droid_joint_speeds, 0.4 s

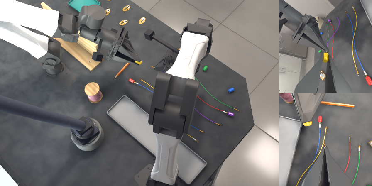R joints 32 20 92 69 62 90, 298 -7 113, -27 39 -88, 85 53 -2, 2. L joints 36 -33 160 -12 69 107, 253 36 149, 48 -79 -39, -56 7 -83, 11. Camera -44 -473 1073, 22 40 -89, 77 -64 -9

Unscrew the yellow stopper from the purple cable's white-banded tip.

[0.50, 0.33, -0.12, -0.40, 0.61, 0.71, 1.00, 0.58, -0.56, 0.24, 0.19, 0.24, 0.10, 0.88]
